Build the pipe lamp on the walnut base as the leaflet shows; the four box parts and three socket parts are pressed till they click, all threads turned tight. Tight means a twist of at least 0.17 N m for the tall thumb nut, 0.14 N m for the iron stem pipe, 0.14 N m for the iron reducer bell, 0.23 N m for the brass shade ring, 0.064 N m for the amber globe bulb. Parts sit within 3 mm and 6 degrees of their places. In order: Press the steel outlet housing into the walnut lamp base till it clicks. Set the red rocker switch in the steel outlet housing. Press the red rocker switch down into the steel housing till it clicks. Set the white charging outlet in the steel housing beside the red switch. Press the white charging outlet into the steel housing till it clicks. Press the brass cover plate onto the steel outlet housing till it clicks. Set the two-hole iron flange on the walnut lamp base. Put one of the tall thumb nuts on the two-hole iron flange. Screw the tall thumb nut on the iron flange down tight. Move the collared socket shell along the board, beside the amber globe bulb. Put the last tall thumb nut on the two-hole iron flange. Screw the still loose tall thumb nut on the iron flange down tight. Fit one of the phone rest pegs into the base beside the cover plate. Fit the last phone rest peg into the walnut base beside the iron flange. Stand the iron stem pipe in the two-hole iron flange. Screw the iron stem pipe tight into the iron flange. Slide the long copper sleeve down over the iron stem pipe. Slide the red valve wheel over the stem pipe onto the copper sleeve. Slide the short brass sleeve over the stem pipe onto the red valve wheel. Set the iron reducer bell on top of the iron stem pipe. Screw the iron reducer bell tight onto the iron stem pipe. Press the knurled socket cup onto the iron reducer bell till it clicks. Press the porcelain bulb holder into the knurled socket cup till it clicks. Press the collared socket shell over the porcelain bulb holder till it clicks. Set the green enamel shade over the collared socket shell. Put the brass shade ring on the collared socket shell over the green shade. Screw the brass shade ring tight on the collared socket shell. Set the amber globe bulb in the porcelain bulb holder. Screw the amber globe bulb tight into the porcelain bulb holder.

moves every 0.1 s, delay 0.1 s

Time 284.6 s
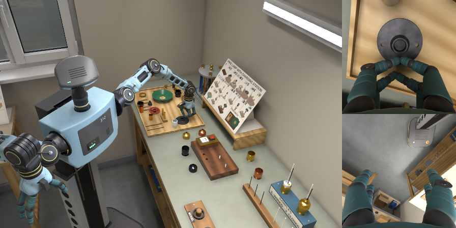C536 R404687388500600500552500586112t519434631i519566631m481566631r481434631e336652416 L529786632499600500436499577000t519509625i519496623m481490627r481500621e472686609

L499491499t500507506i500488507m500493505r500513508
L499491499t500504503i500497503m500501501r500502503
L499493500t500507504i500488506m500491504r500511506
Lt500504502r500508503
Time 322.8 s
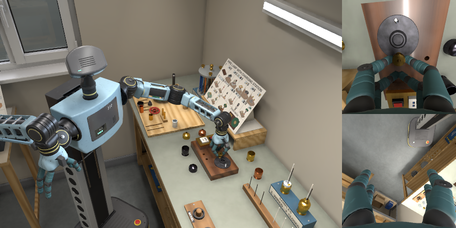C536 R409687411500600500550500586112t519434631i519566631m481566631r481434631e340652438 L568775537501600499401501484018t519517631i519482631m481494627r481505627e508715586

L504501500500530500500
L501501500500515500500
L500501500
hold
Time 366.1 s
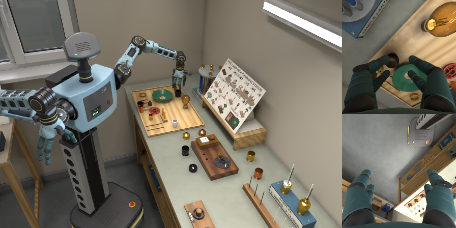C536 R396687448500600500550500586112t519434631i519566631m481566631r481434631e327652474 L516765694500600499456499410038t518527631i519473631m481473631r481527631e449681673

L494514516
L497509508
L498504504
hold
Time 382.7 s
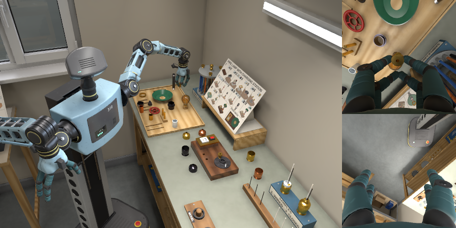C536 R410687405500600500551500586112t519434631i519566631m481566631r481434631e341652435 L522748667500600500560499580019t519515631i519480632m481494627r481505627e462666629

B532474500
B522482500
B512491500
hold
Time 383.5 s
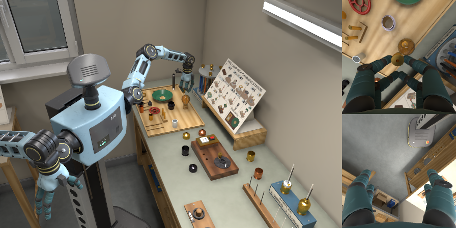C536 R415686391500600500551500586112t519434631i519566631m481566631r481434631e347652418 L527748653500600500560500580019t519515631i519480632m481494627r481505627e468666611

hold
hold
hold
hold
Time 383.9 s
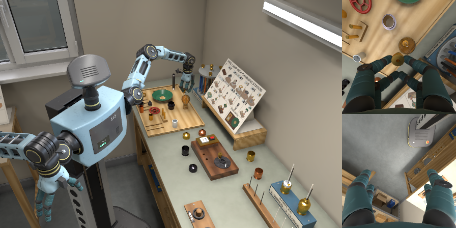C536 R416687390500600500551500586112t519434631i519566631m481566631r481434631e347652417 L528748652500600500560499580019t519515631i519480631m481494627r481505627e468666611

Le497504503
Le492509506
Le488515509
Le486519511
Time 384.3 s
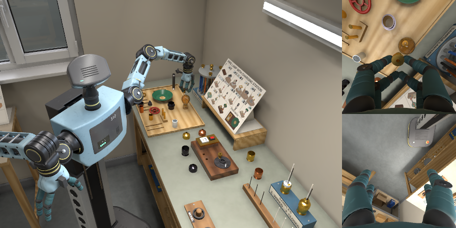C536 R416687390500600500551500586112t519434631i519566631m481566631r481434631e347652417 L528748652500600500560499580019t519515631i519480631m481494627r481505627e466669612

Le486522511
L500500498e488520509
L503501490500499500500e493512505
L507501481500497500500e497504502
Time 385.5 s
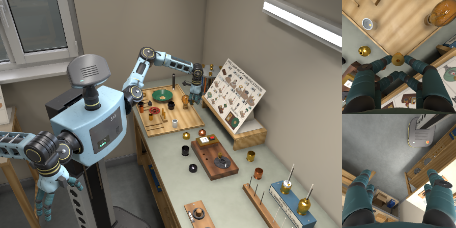C536 R416687390500600500551500586112t519434631i519566631m481566631r481434631e347652418 L542752616500600501539499592019t519516631i519481631m481494627r481505627e469674613

L530508422499483500500
L529508422499483499500
L529509423499482499500
L529509423499482499500
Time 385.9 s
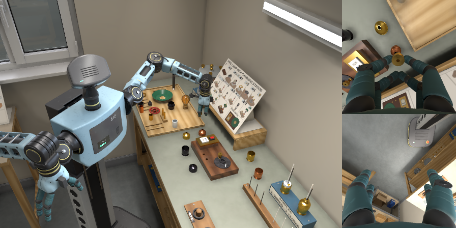C536 R416687390500600500551500586112t519434631i519566631m481566631r481434631e347652418 L552755590500600501521499598019t519516631i519481631m481494627r481505627e481682611

L529509423499482500500
L529509423499482500500
L529509423499482499500
L529508423500482499500e543552452
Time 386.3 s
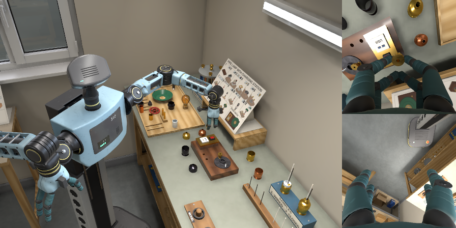C536 R416687390500600500551500586112t519434631i519566631m481566631r481434631e347652418 L562758565499600500500500600019t519516631i519481631m481494627r481505627e496700603

L529508423500483499500e541542444
L528507425500484499500e538531439
L526507429500486499500
L524506435500488499500
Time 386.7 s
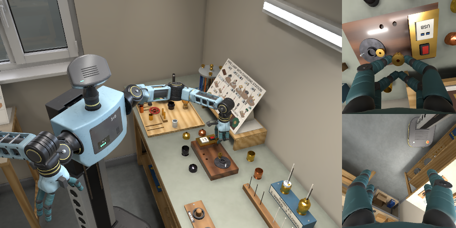C536 R416687390500600500551500586112t519434631i519566631m481566631r481434631e347652418 L572761540499600500481500598019t519516631i519481631m481494627r481505627e509713583

L521506443500490499500
L518506452500492499500
L514507462500493498500
L511509473500495498500
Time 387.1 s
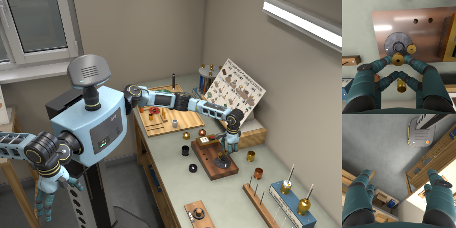C536 R416687390500600500551500586112t519434631i519566631m481566631r481434631e347652418 L579763523499600500471500596019t519516631i519481631m481494627r481505627e516715565

L506512485
L503512494
L500509499
hold
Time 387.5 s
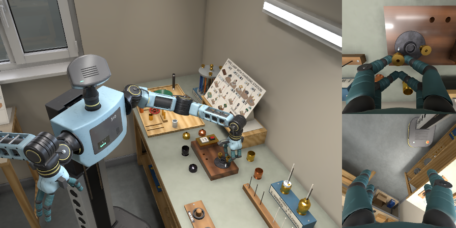C536 R416687390500600500551500586112t519434631i519566631m481566631r481434631e347652418 L581767518500600500468500595019t519516631i519481631m481494627r481505627e517715561

hold
hold
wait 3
L499499502
hold
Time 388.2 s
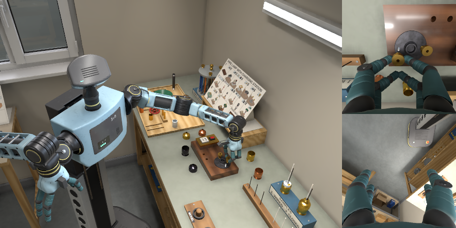C536 R416687390500600500551500586112t519434631i519566631m481566631r481434631e347652418 L581768518500600500468500595019t519516631i519481631m481494627r481505627e516716561

L499499502
hold
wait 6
L495502499
L491504497
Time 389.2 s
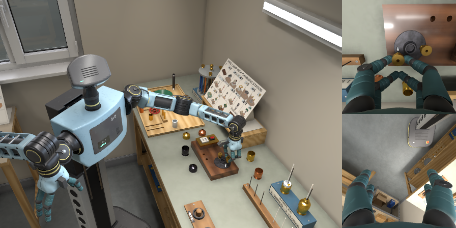C536 R416687390500600500551500586112t519434631i519566631m481566631r481434631e347652418 L581768519500600500468500595019t519516631i519481631m481494627r481505627e516716561

L491506497
L494507499500500501500
hold
L499502500
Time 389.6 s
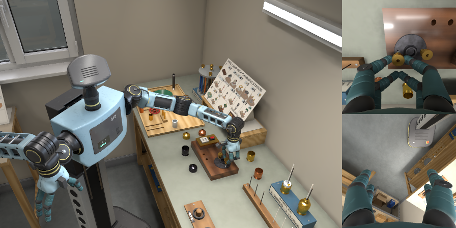C536 R416687390500600500551500586112t519434631i519566631m481566631r481434631e347652418 L579769518500600500468500595019t519516631i519481631m481494627r481505627e516717562

hold
hold
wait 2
L499500501
hold
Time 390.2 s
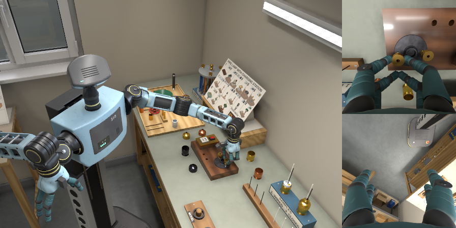C536 R416687390500600500551500586112t519434631i519566631m481566631r481434631e347652418 L578770518499600500469500595019t519516631i519481631m481494627r481505627e516717562

L499502501
L499503501500500499500i501528486
L499504500i501528486
L499504500i501528486
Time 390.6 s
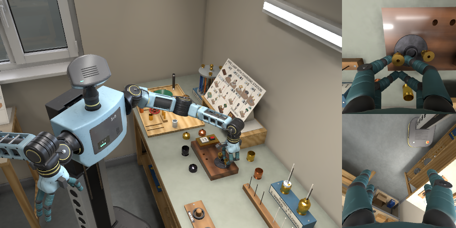C536 R416687390500600500551500586112t519434631i519566631m481566631r481434631e347652418 L579771518500600500469500595019t519516631i519481631m481494627r481505627e516717562

L499505501i501528486
L499506501i501528487
L499507501
L499507501
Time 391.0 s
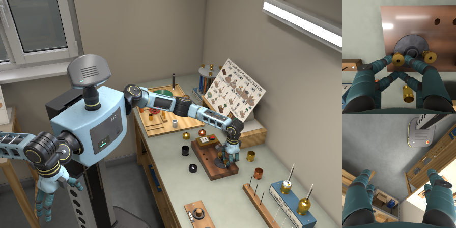C536 R416687390500600500551500586112t519434631i519566631m481566631r481434631e347652418 L579773518500600500469500595018t519516631i519481631m481494627r481505627e515718562

L499505501
L499503501
hold
Li501528487
L499499501i501528487
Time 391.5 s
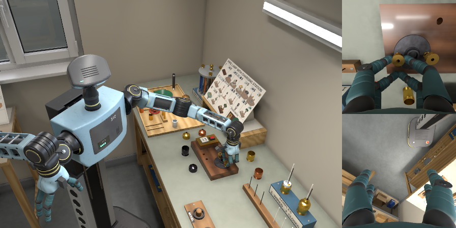C536 R416687390500600500551500586112t519434631i519566631m481566631r481434631e347652418 L579775518500600500469500595018t519516631i519481631m481494627r481505627e515718561

Li501528487
Li501528487
Li501528487
Li501528487
Li501528487
L499500500500503500500t500484494i501526488m500511494r500489495
L500500498500515500500t500486495i501523490m500508496r500492496
L500500496500530500500t500488495i502521491m500506497r500494497
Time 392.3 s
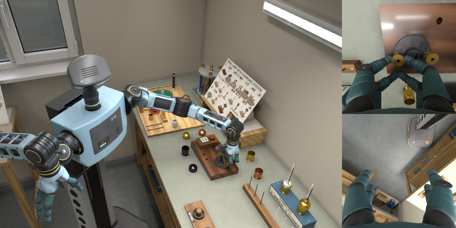C536 R416687390500600500551500586112t519434631i519566631m481566631r481434631e347652418 L579774518500600500473500596019t519516631i519481631m481494627r481505627e515718561

L500500493500548500500t500489496i502519492m500504498r500496498
L499500491500561500500t499490497i502518494m500503499r500497499
L498499490500568500500i502518494
L495500490500571500500i502518494
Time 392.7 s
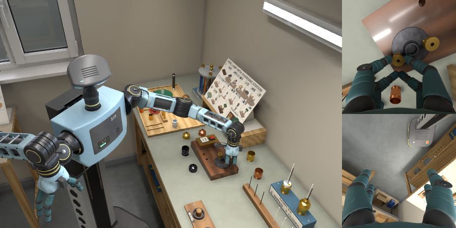C536 R416687390500600500551500586112t519434631i519566631m481566631r481434631e347652418 L579774515500600500533500594019t518516632i519481631m481493628r481506628e516717559

L493500491500572500500t500490497i502518494
L492500493500572500500t500491497i502516494m500502499r500498499
L491500495500572500500t500491497i502515494m500501499r500499499
L489500497500572500500t500492497i502514495m500499500r500501500
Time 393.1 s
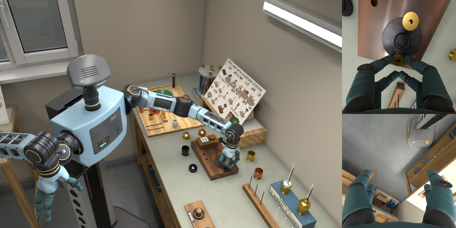C536 R416687390500600500551500586112t519434631i519566631m481566631r481434631e347652418 L577774512500600501592499540019t518516632i519481631m481493628r481506628e516716559

L489500499500572500500t500493498i501513496
L488500501500572501500i501514495m500501500
L489500503500572501500t500491497i501516494m500503499r500497499
L489500505500572501500t500490497i501517494m500504499
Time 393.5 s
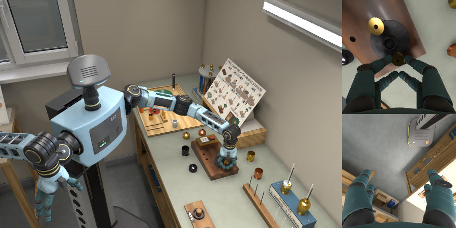C536 R416687390500600500551500586112t519434631i519566631m481566631r481434631e347652418 L573775512500600501592500460020t518516632i519481631m481492628r481507628e516715563

L491500507499572500500i501517494
L492500509499572501500t500491497i501516494m500502499
L494500510500572501500i501515494m500501499r500499499
L496500511500572500500t500492498i501514496m500500499r500499500
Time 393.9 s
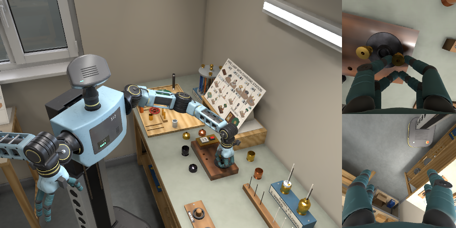C536 R416687390500600500551500586112t519434631i519566631m481566631r481434631e347652418 L570775514500600500533500405019t519516632i519480631m481493628r481506628e515714567

L498500512500572500500t500493498i501513496m500499500r500500501
L500500512500572500500i501514495m500501500r500499500
L503500511500572500500i501514495m500501500
L505500510500572500500i501513496m500500501r500501500
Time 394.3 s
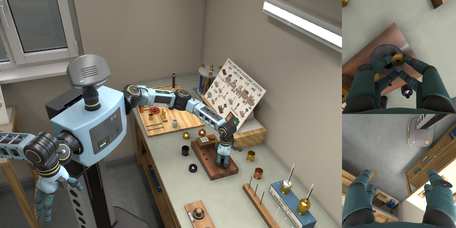C536 R416687390500600500551500586112t519434631i519566631m481566631r481434631e347652418 L570775517501600500462500407020t519516632i519480631m481492628r481507628e515713570

L507500509500572500500t500494498i501512497m500499501
L508500507500572500500i501510497m500498501r500502501
L509500505500572500500i501510497r500502501
L510500503500570500500t500494498i501510497m500498500r500502501
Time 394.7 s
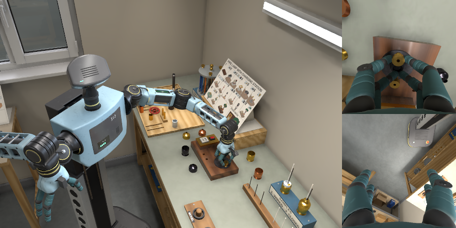C536 R416687390500600500551500586112t519434631i519566631m481566631r481434631e347652418 L572775520500600500406500465020t519516632i519480632m481491629r481508629e515712571

L509500501501560500500i501510497
L506500500501546500500i501510497r500501500
L503500500501527500500t500493497i501512496m500501499r500499499
L501500500500513500500t500492497i501514495m500503499r500497498
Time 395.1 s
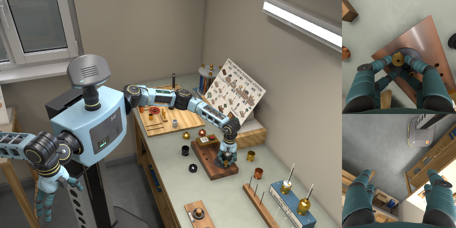C536 R416687390500600500551500586112t519434631i519566631m481566631r481434631e347652418 L575775520500600500405500532020t519516632i519480632m481490629r481509629e516711568

Lt500491497i501516495m500505498r500495498
Lt500488496i501520493m500508497r500492497
Lt500486495i501522491m500509496r500491496
Lt500487496i501520492m500507497r500493497
L499500501500498500500t500494498i501510497m500503499r500497499
L498500501500494500500t500501500i500499500m500499500r500501500
